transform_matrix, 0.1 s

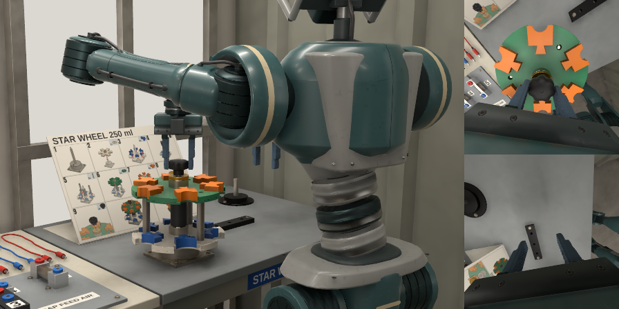R 540 -196 182, 0 0 -100, -97 -23 0, 59. L 428 141 230, -1 1 -100, -53 -85 0, 46. Base. Camera -879 831 527, 83 -53 -18, -54 -84 1
right matrix: 0.228 -0.974 0.004 0.540 -0.974 -0.228 -0.003 -0.196 0.004 -0.003 -1.000 0.182; gripper: 0.059
left matrix: 0.850 -0.526 -0.009 0.428 -0.526 -0.850 0.006 0.141 -0.011 -0.001 -1.000 0.230; gripper: 0.046
base: 0.000 0.000 0.000

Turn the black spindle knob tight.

left matrix: 0.992 -0.126 0.000 0.433 -0.126 -0.992 0.007 0.141 -0.001 -0.007 -1.000 0.230; gripper: 0.061
